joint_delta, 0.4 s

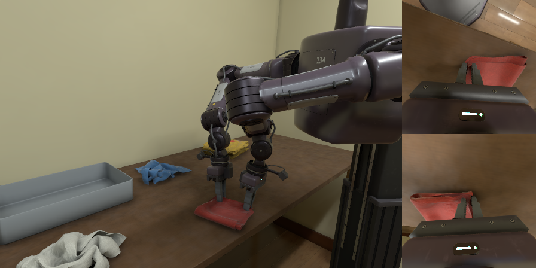R joints 80 52 -117 116 -54 -14 8, 338 -172 816, -4 15 -99, -64 -76 -9, 13. L joints 77 -15 -116 97 -72 -23 163, 257 -106 816, 15 -1 -99, 64 76 9, 11. Torso joints 774. Base. Camera 510 679 1271, -11 -96 -25, -99 10 2

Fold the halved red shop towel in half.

R498501499497504501495494 L498503499498507500494496 B500500500
